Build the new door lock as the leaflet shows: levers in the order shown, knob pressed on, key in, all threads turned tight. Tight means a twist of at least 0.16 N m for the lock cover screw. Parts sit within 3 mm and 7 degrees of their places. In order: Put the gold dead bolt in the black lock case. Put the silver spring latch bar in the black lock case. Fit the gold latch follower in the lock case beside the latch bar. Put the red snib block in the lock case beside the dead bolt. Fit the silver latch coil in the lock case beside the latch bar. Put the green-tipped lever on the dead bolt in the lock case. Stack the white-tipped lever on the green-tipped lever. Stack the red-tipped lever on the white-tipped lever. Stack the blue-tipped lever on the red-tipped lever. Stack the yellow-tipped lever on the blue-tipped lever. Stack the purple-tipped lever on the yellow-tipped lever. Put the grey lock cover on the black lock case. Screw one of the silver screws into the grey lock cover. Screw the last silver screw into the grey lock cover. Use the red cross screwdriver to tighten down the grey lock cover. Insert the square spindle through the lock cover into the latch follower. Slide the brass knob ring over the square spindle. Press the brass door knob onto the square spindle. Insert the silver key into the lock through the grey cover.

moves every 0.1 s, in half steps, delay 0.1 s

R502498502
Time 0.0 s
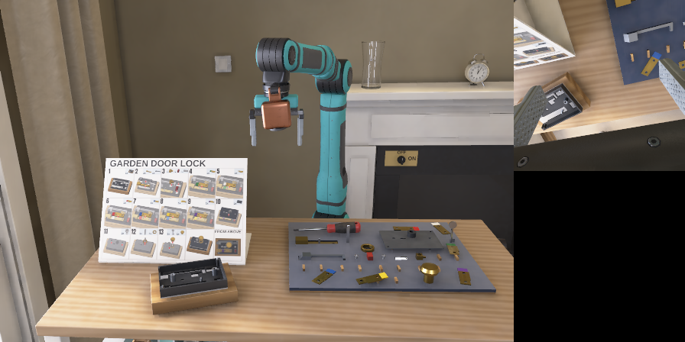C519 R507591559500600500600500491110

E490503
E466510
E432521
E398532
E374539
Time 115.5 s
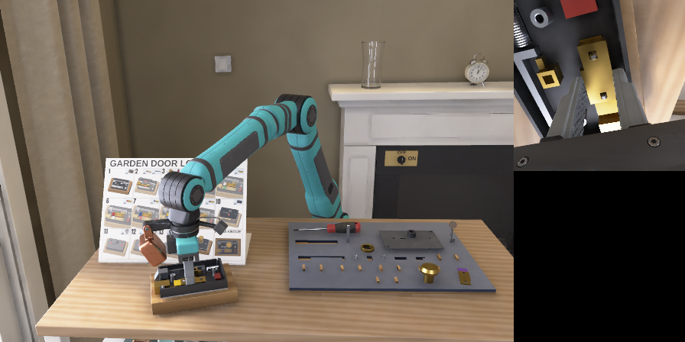C519 R451660504500600501521501402027

R502496500500500500510
R502496500500500500503
R502496500
R502482498
R505462503
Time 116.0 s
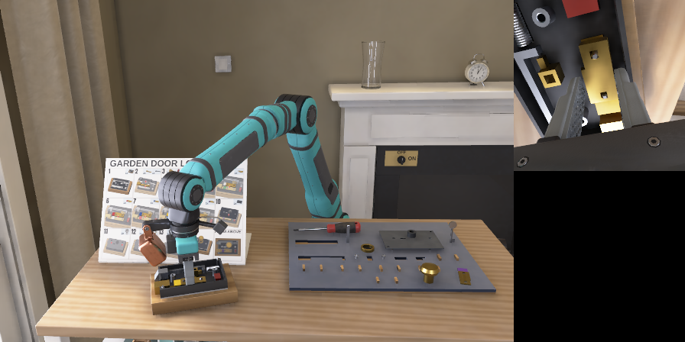C519 R451660504500600501521501402030

R525444505500496502500
R552438505500494500500
R592454508500488500500
R623472510500484500500
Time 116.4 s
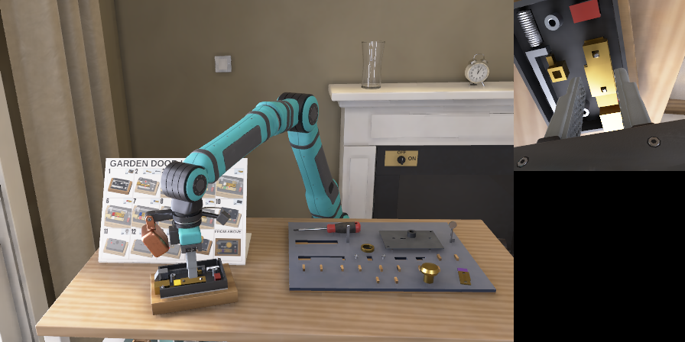C519 R454653504500600501523501403030

R646490512500478500500
R654494512500476500503
R656498511500474500500
R655498513498472499500
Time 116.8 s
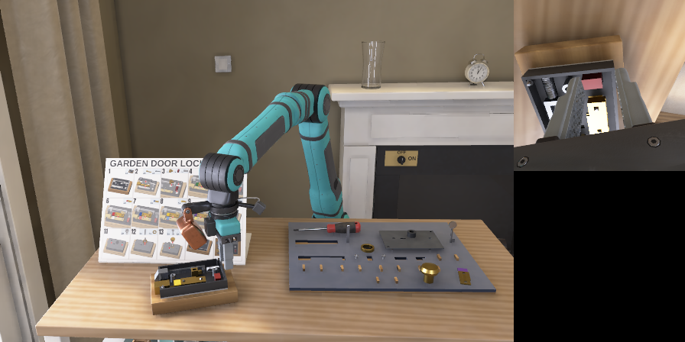C519 R477650505499600501534501406033

R654498512498470499500
R654496513499470497500
R656496512501470498500
R654496512501470498500
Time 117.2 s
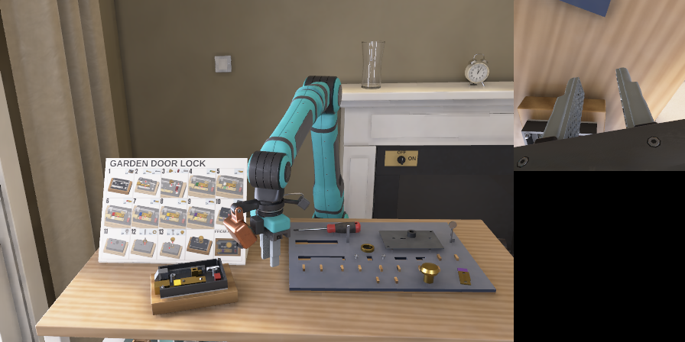C519 R503650507499600500549501413033

R656498511500470500500
R655498512498470499500
R654498512498470499500
R653496511500470497500
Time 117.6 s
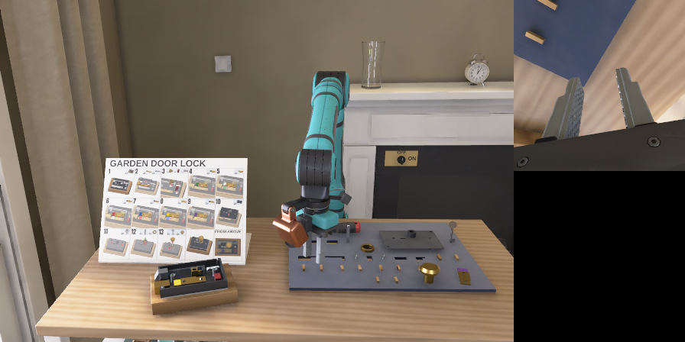C519 R530650509499600500564501423033

R653498510500470497500
R654498510500468497500
R654496512499468499500
R655496512500470500500
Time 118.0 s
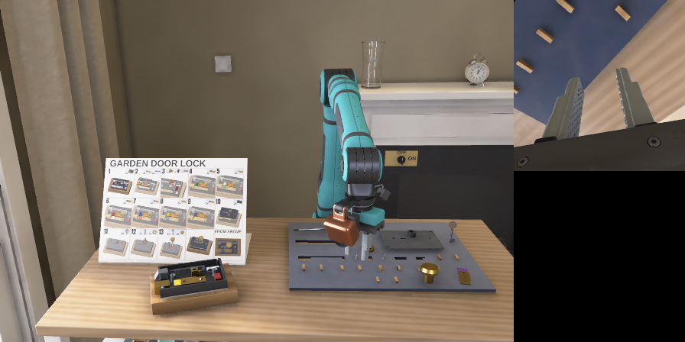C519 R556650511499600500577501436033

R656498511502470499500
R655500511501470497500
R654500511501470497500
R652502510499472498500
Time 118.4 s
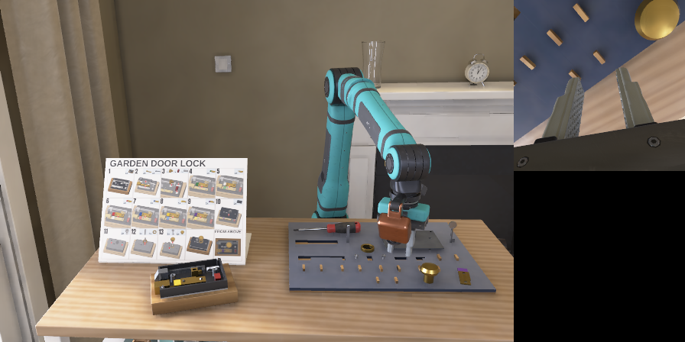C519 R583649512499600500588501452033

R652510510499476498500
R649520511499478498500
R631538510501482497500
R605554509501486497500
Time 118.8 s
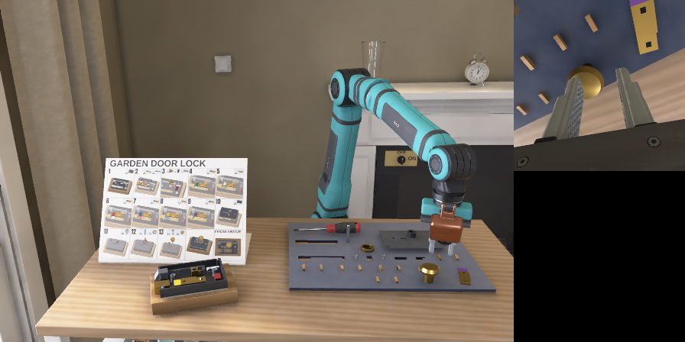C519 R609651514499600500594501466033

R564560504
R532552501
R507532502
hold
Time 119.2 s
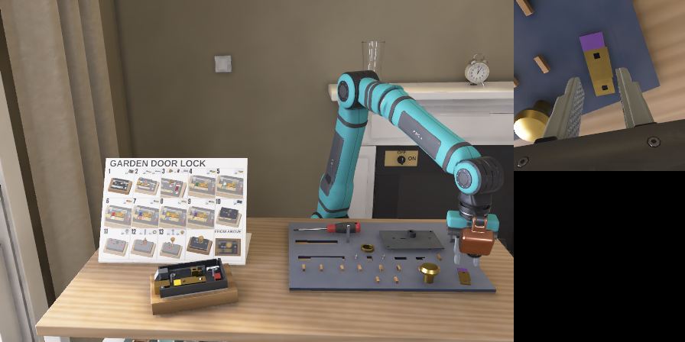C519 R623661515499600500596501472033

R499502502
hold
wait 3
R496498501
R494498502
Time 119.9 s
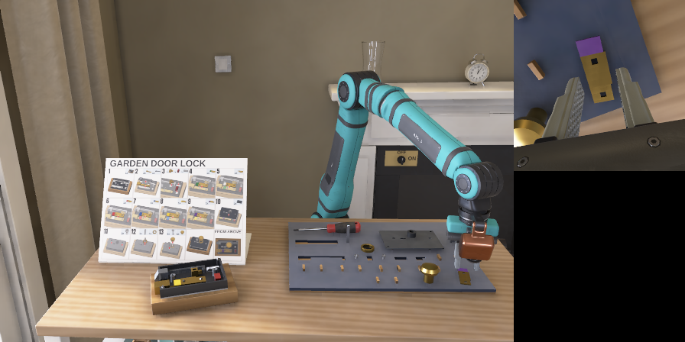C519 R624663515500600500596500472033

hold
hold
hold
R498512501
R498526501
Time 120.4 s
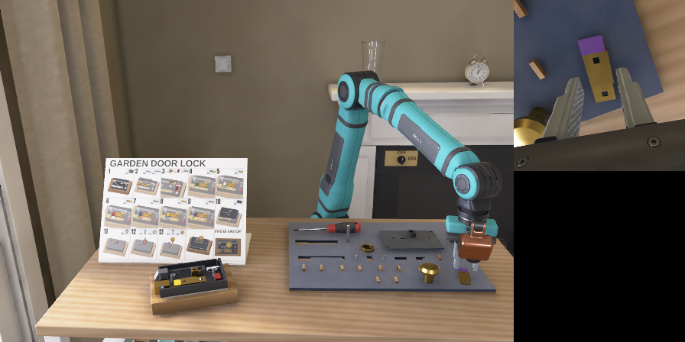C519 R623663515500600500596500472033

R498534501
R499528502
R499514502
hold
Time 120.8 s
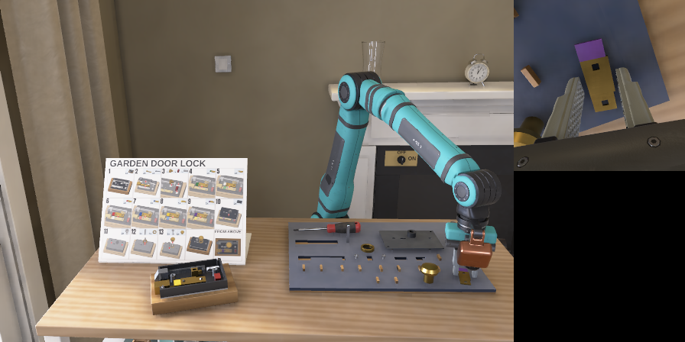C519 R623668515500600501596500472033

hold
R499496502498500501467
hold
hold
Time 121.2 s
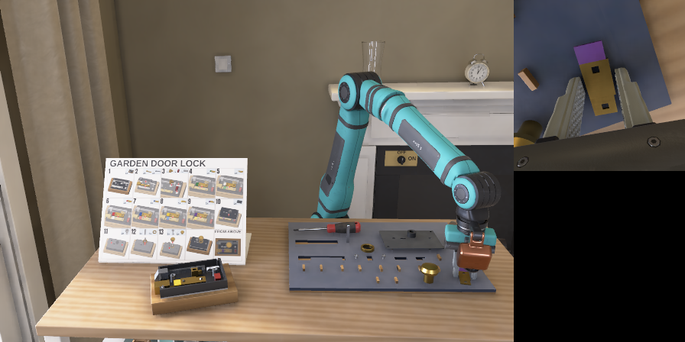C519 R623669515500600500596500472032

hold
hold
R499486502
R496472501500498500500
R492440500500492500500
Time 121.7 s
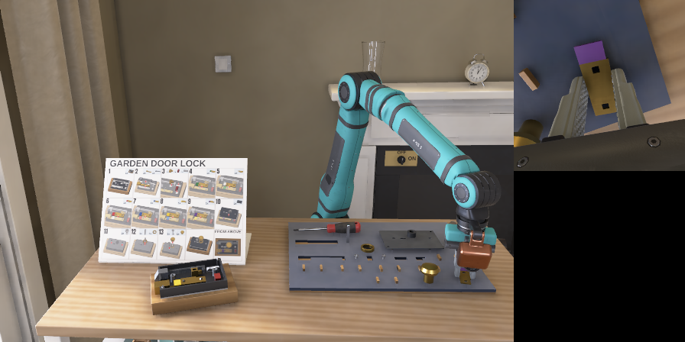C519 R623669515500600500596500472025

R479414500500486500500
R449402497500478500500
R415410497500470500500
R378436494500462500500
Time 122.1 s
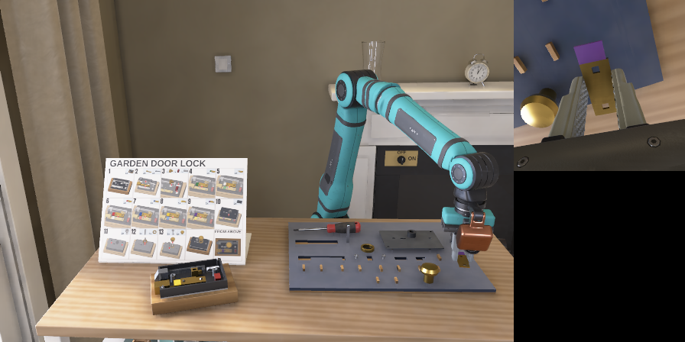C519 R618655515500600500598500481025

R357464492500454500500
R344486491500448500500
R342494492500444500500
R342496491500442500500
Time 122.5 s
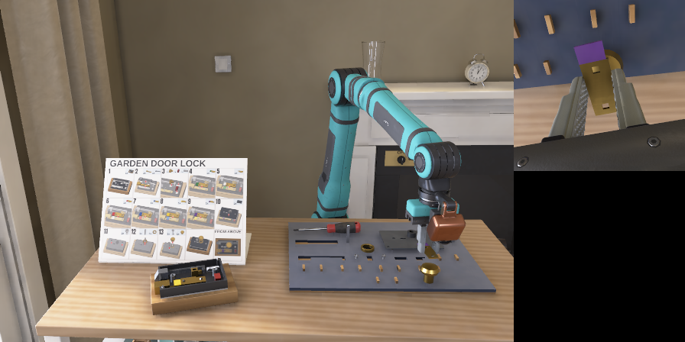C519 R594649513501600500600499509025

R342496492500442502500
R340498491500442502500
R339500491499442502500
R342500491499442502500
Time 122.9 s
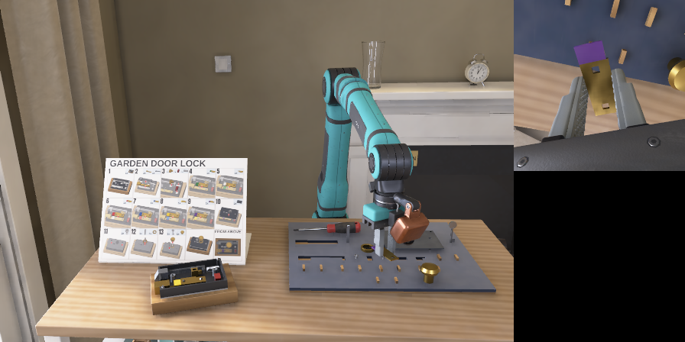C519 R570649511501600500592499538025

R343500490499440502500
R343498490499440502500
R341498491500440503500
R340498490500442503500
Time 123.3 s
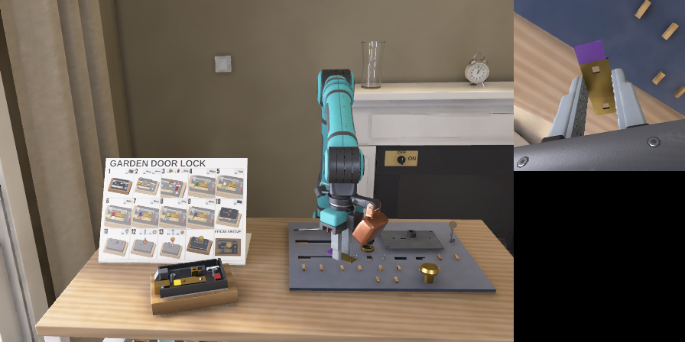C519 R543649510501600500573500568025

R342500492501442501500
R343498490500442500500
R344498491500442500500
R343498490499442503500
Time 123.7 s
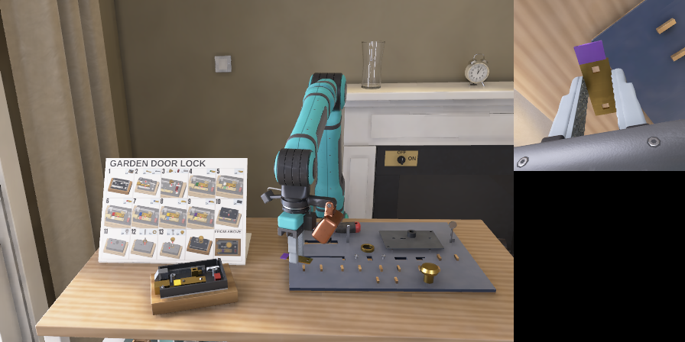C519 R512649508501600500541500591025

R343498490499442503500
R342500489499444502500
R343500490500448502500
R344504489500452502500
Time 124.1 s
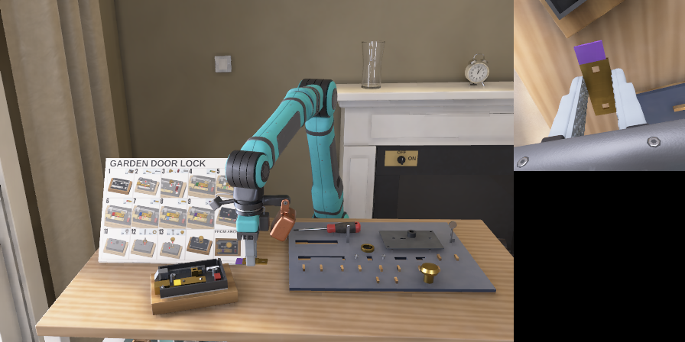C519 R485649506501600500508500600025

R345508490500456502500
R358516490500466502500
R376524492500476502500
R418532496500486502500
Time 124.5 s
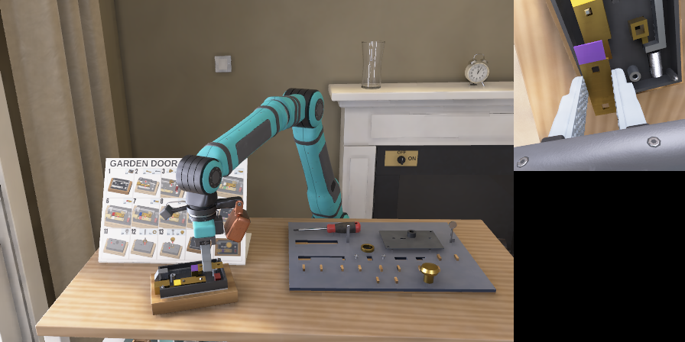C519 R459651504501600500483500599025

R456534498
R486522499
R498510500
hold
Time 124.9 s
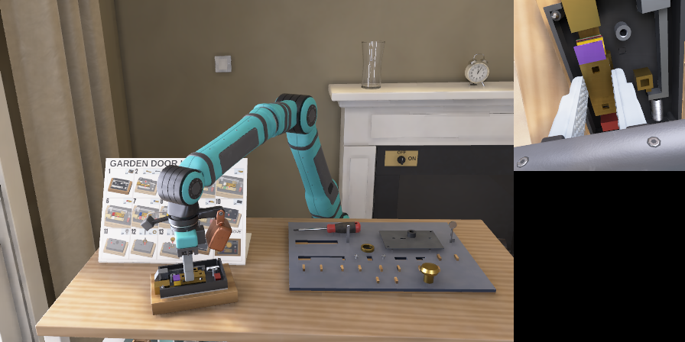C519 R450656503500600500479500598025

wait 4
R504496501
R506496501
hold
hold
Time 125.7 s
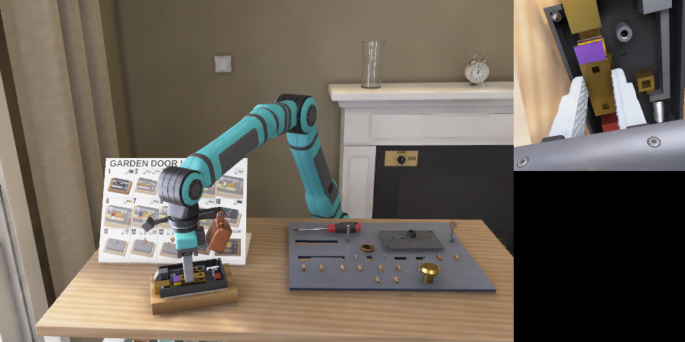C519 R451656503500600500479500598025

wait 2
R502498502
R502500502500500502500
R502504502
R502506500
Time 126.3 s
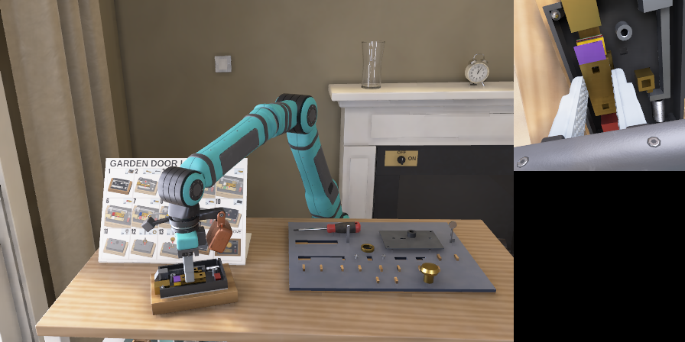C519 R451657503500600500479500598025

R502506500
R502506500
R502504502
R502502502
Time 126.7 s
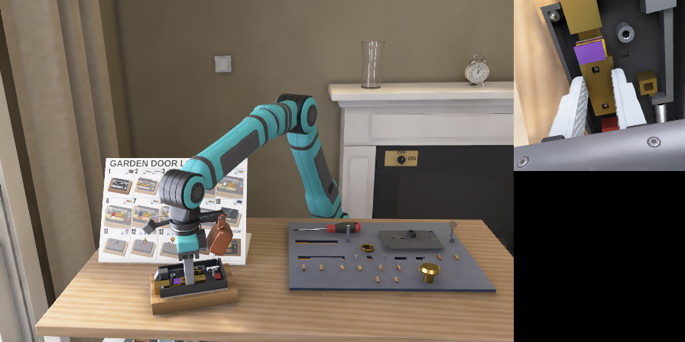C519 R451659503500600500479500598025

R502500502
hold
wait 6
R502496502500500500510
R502496502500500500503
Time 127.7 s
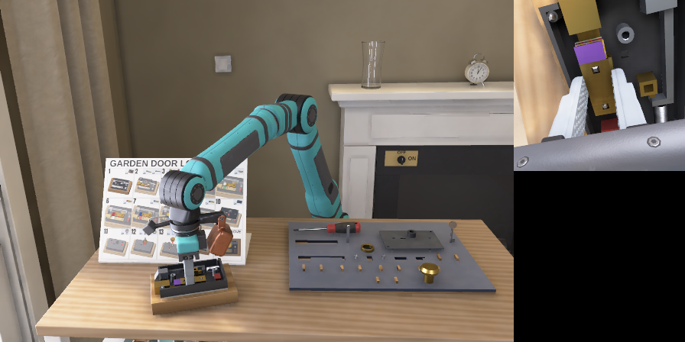C519 R451659503499600500479500598025

hold
R502482498
R505462503
R526446512500504500500
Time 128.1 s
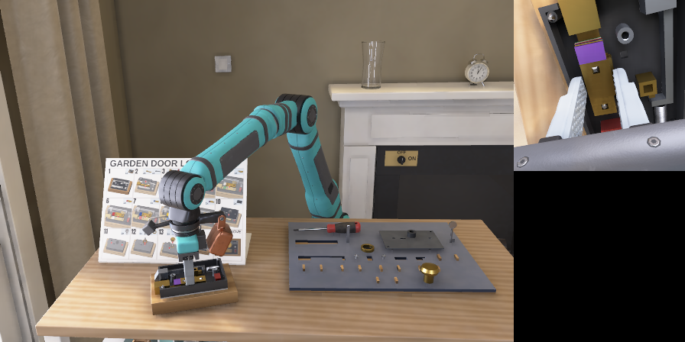C519 R451659503500600500479500598028

R554442524500506500500
R590456537500510500500
R620474550500516500503
R638490558500520500500
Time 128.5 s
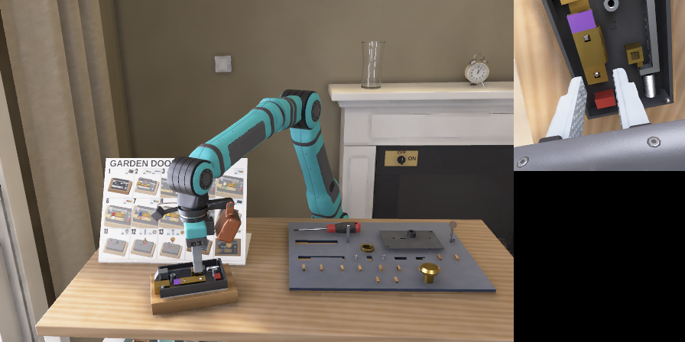C519 R458650506500600500482500598028

R646496560500522500504
R646496560500524500500
R645496561500526500500
R645498562500528498500
